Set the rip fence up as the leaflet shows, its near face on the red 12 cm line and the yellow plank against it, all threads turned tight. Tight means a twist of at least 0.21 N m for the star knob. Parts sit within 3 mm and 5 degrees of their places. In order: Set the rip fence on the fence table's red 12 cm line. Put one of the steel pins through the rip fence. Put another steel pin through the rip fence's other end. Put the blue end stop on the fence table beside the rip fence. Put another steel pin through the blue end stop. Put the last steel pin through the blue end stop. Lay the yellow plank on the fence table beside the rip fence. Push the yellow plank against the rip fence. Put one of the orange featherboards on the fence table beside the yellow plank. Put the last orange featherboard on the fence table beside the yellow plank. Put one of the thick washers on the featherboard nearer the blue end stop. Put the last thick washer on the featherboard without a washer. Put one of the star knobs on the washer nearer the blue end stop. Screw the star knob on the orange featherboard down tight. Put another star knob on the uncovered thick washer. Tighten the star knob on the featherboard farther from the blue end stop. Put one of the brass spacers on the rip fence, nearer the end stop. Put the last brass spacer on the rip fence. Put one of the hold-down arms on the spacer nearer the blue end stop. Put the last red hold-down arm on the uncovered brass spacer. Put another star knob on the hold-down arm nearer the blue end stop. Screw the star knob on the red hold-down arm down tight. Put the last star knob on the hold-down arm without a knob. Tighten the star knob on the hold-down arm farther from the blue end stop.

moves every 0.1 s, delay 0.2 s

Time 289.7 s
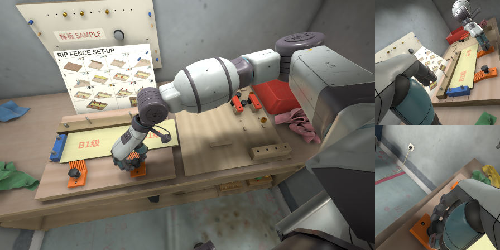C554 R452642313502600499408501460021t521538653i534579654m509579653e581569360 L322603297526594523430534438119t521514652i530370654m506370654e340549177 E473554

R500500498501539501500t504522493i498486496m499490496
R500499499501544501500t504521493
R499500499501548501500t504520494i498487496m500491497
R499500499501550500500e462545486
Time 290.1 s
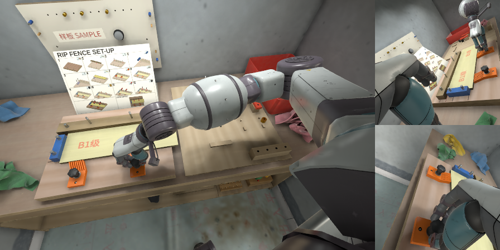C554 R452642312501600499401501513021t521538653i534580655m508579653e584582355 L322603297526594523430534438119t521514652i530370654m506370654e340549177 E473554

R499499499501549500500t503516495i498490497m500494497e452536490
R499499499502537499500t501506499i500497499m500498499
R499499500502524499500t500501500i500501500m500501500e469516494
R499499500502518499500t500500499
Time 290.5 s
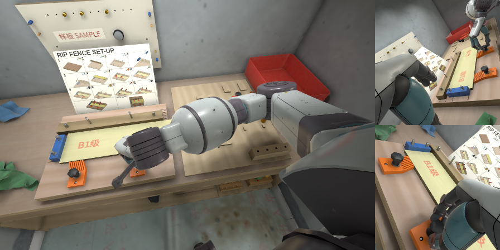C554 R452642312500600498427501569022t522538653i534580655m509579654e571600349 L322603297526594523429534438119t521514652i530370654m506370654e340549177 E473554

R500499500501516500500t501500499i500501500m500501500
R500500499501516500500i500501500m500501500
R499500499501516499500t501498500i500503500m500503500e476504500
R498500499500515499500t501495500i500506499m500506500e473480515
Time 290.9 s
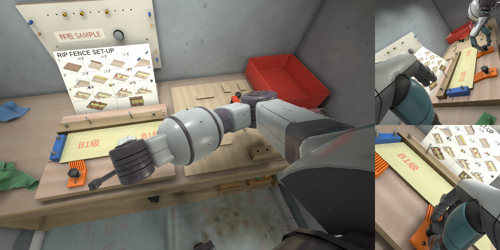C554 R452642312499600499459501591026t521535653i534582655m509581654e561607346 L322603297526594523429534438119t521514652i530370654m506370654e340549177 E473554

R499500501500509499500t500495501i499505500e481477516
Ri499502500m500503501
hold
Ri500498500
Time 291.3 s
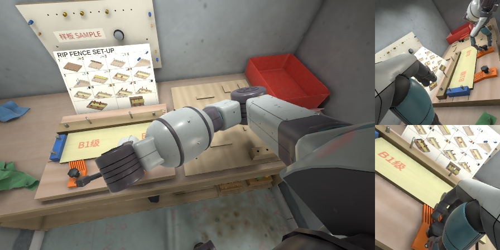C554 R452641312500600500478500598035t522531653i534587654m509586654e553602349 L322603297526594523429534438119t521514652i530370654m506370654e340549177 E473554

Ri500499500
hold
R499500499
R499500499
